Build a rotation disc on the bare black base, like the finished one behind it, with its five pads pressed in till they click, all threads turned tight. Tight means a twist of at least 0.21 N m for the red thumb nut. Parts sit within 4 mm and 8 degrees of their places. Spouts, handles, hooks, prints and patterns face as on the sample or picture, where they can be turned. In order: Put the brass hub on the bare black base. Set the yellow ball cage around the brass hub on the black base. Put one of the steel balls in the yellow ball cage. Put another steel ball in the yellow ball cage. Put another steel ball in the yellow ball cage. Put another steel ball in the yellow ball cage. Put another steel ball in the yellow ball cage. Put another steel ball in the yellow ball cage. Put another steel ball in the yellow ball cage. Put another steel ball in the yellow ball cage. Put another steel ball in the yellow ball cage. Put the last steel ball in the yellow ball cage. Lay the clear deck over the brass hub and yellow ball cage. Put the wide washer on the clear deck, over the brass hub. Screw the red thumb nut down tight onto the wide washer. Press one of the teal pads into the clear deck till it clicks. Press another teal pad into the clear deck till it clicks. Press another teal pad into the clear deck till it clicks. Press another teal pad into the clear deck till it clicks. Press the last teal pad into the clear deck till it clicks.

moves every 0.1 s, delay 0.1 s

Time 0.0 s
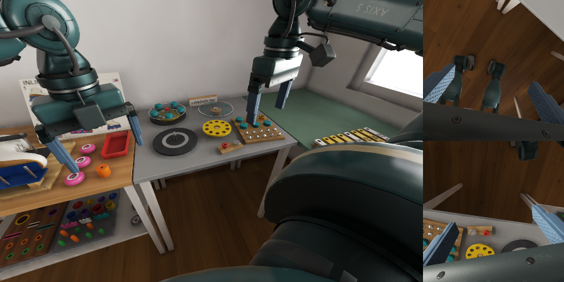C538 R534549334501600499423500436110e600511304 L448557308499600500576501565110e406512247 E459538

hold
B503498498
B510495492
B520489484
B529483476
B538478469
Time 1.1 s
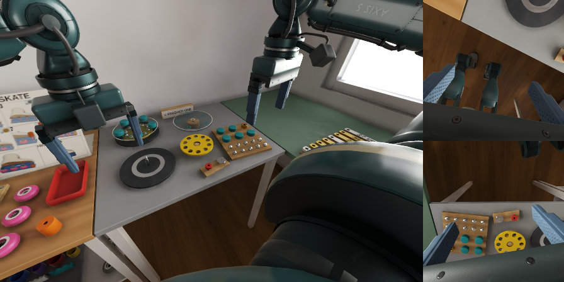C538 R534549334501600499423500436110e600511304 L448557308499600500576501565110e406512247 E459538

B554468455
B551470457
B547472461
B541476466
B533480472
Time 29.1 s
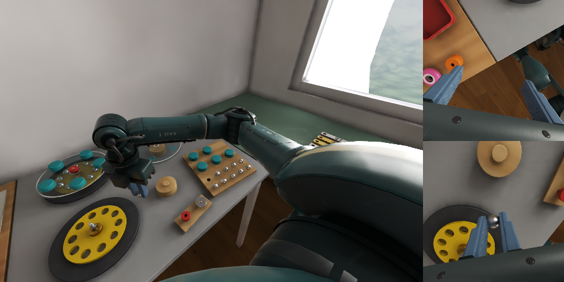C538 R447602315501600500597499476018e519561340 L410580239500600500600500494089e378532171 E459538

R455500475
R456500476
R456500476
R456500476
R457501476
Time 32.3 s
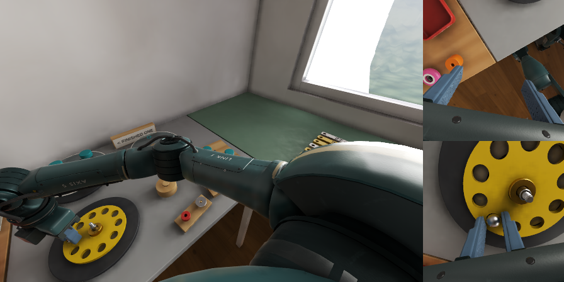C538 R407617293500600500597500476024e480563312 L410580239500600500600500494089e379532171 E459538

R505471502
R511472505500500500506
R525480512
R539490517
R547497521
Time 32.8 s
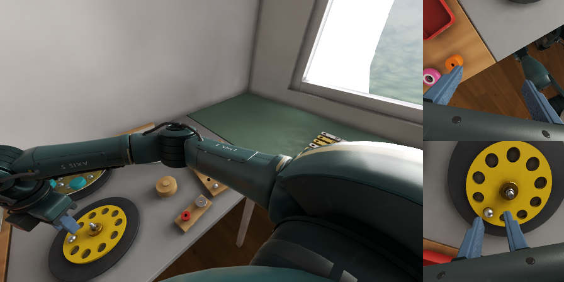C538 R413604295500600500597500476030e484558319 L410580239500600500600500494089e379532171 E459538

R550500521
R550501521
R550501521
R551501522
R551501522
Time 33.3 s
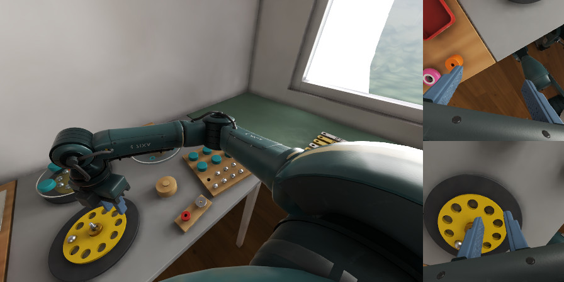C538 R436604305499600500597501476030e507561335 L410580239500600500600500494089e379532171 E459538

R550500522
R550500522
R551501522
R550501522
R550500522
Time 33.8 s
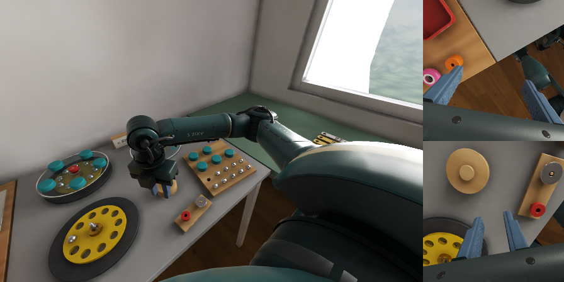C538 R467604318500600500597501476030e537561343 L410580239500600500600500494089e379532171 E459538

R550500522
R549500522
R549501521
R543506519
R535512516
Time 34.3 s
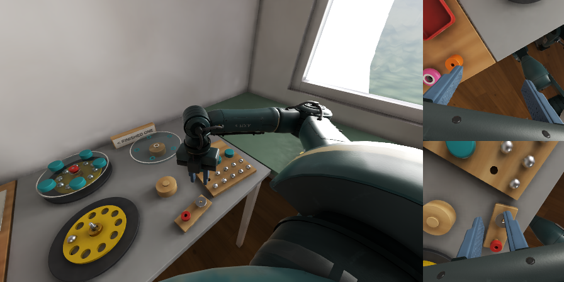C538 R494604329500600500597500476030e568556338 L410580239500600500600500494089e379532171 E459538

R522517510
R510518504
R502512501
hold
hold
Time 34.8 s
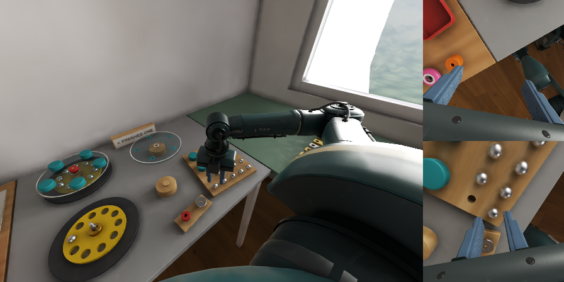C538 R504611334500600500597500476030e579554333 L410580239500600500600500494089e379532171 E459538

hold
R500510500
R501519500
R501517500
R500511499
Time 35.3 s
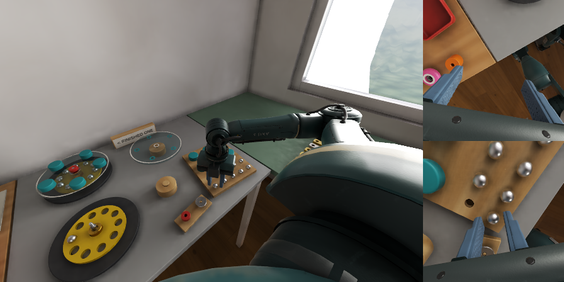C538 R504617334500600499597500476030e579555333 L410580239500600500600500494089e379532171 E459538

R499505500
R500502500
hold
R500500500500500500484
hold
hold
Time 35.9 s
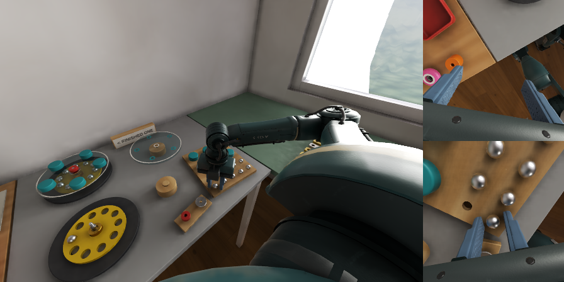C538 R504619334500600500597500476028e579556333 L410580239500600500600500494089e379532171 E459538

hold
hold
hold
R500488500500500500495
R500476500
R498469499
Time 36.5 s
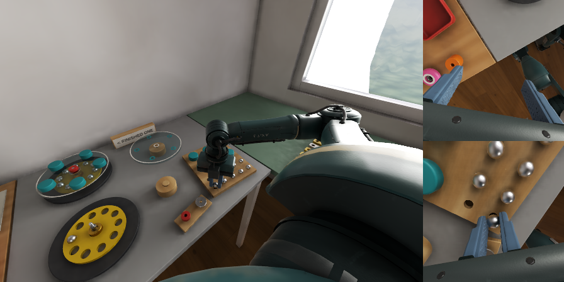C538 R504615334500600500597500476018e579556333 L410580239500600500600500494089e379532171 E459538

R493469496
R481476490
R468485483e465505516
R458493478
R453498475
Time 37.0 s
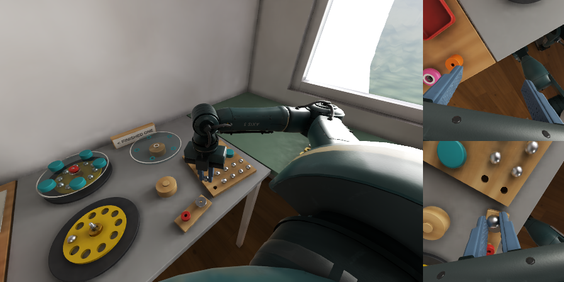C538 R496603330500600500597500476018e571555337 L410580239500600500600500494089e378532171 E459538

R452501473
R451501473
R452500474
R451500474
R452500474
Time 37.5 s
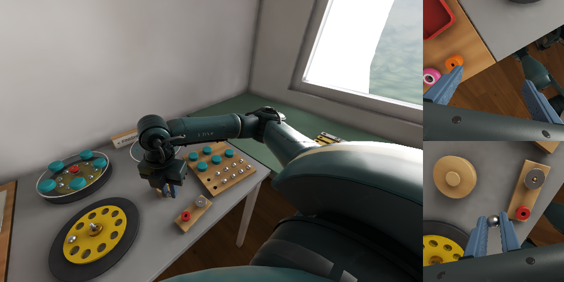C538 R468603315501600500597499476018e539562342 L410581239500600500600500494089e378532171 E459538

R452500474e446499490
R452500474
R452500474
R452500474
R452500474
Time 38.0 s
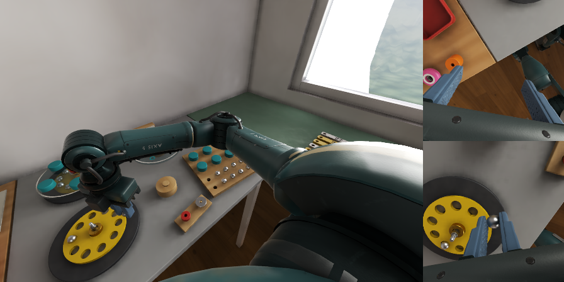C538 R441603301501600500597499476018e509562336 L410580239500600500600500494089e379532171 E459538

R452500474
R453501475
R459505478 L500500500
R466510482500499501500
R478516490
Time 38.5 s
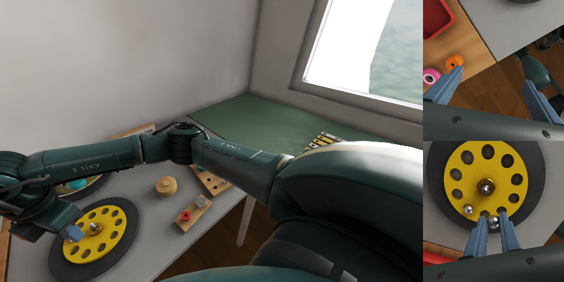C538 R417604288501600500597499476018e486560320 L410580239500600500600500494089e379532171 E459538

R490518496
R498512500
hold
R501501501
hold
